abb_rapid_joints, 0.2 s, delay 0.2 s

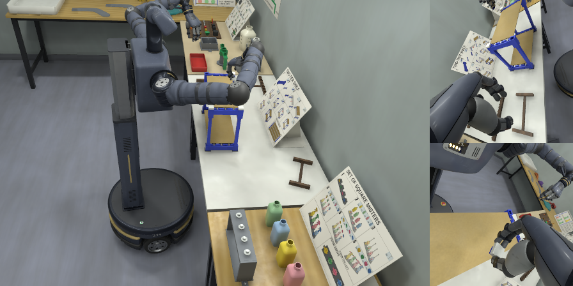R joints 111 41 -92 101 138 -74 -66, 431 -68 357, 11 9 -99, -54 84 2, 20, tips 15 27 124, 23 63 125, 7 62 126, -10 43 56, -22 41 51. L joints 66 108 -50 103 134 -87 -62, 328 470 338, 1 0 -100, -43 90 -1, 37, tips 15 -21 125, 24 -72 125, 6 -73 125, -10 -40 66, -22 -39 60. Torso joints 653. Base. Camera -127 -1542 1222, 24 73 -63, 96 -25 8
T_ROB_R: MoveAbsJ [111.3,40.7,-91.9,101.1,138.5,-74.1,-66.1], vmax, fine, tool0;
T_ROB_R: g_MoveTo 20.2;
T_ROB_R: Set_thumb [14.7,27.2,124.1];
T_ROB_R: Set_index [23.5,62.9,125.3];
T_ROB_R: Set_middle [6.6,61.9,125.6];
T_ROB_R: Set_ring [-9.9,42.7,55.7];
T_ROB_R: Set_little [-21.7,41.3,50.7];
T_ROB_L: MoveAbsJ [65.7,107.9,-49.9,102.5,134.5,-87.4,-62.4], vmax, fine, tool0;
T_ROB_L: g_MoveTo 37.3;
T_ROB_L: Set_thumb [14.7,-20.5,124.8];
T_ROB_L: Set_index [23.9,-72.4,125.3];
T_ROB_L: Set_middle [6.0,-73.2,125.4];
T_ROB_L: Set_ring [-9.8,-39.9,65.8];
T_ROB_L: Set_little [-21.6,-38.7,59.8];
Set_torso [652.7];
Set_base [0.0,0.0,0.0];

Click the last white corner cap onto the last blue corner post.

T_ROB_R: MoveAbsJ [110.0,26.1,-88.2,94.1,142.5,-78.2,-74.1], vmax, fine, tool0;
T_ROB_R: g_MoveTo 5.4;
T_ROB_R: Set_thumb [16.3,53.3,115.0];
T_ROB_R: Set_index [21.3,50.8,121.2];
T_ROB_R: Set_middle [5.5,45.9,117.7];
T_ROB_R: Set_ring [-10.0,43.0,55.3];
T_ROB_R: Set_little [-21.3,41.3,50.8];
T_ROB_L: MoveAbsJ [65.7,107.8,-49.6,102.3,134.5,-87.7,-62.2], vmax, fine, tool0;
T_ROB_L: Set_thumb [14.6,-20.6,124.8];
T_ROB_L: Set_index [23.9,-73.1,125.3];
T_ROB_L: Set_ring [-9.8,-39.9,65.7];
T_ROB_L: Set_little [-21.4,-38.7,59.9];
Set_torso [650.7];
